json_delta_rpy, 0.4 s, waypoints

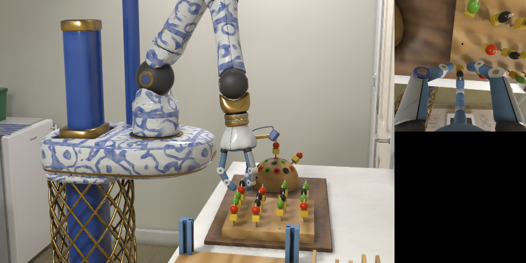R 353 -236 70, 11 -8 -99, -32 -95 4, 31, tips 0 -24 146, 21 11 146, -20 11 146. Base. Camera 558 -1656 503, -22 96 -20, 98 22 -1

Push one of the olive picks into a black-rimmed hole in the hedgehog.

{"arm": {"position": {"x": 0.1, "y": 0.0, "z": -0.6}, "rotation": {"roll": 0.0, "pitch": -0.1, "yaw": 0.0}, "grip": 0.16, "thumb": {"thumb_x": 0.0, "thumb_y": 4.0, "thumb_z": 0.0}, "index": {"index_x": -4.0, "index_y": -2.0, "index_z": 0.0}, "middle": {"middle_x": 4.0, "middle_y": -2.0, "middle_z": 0.0}}, "base": {"forward": -0.1, "left": -0.1, "turn_left": 0.0}}
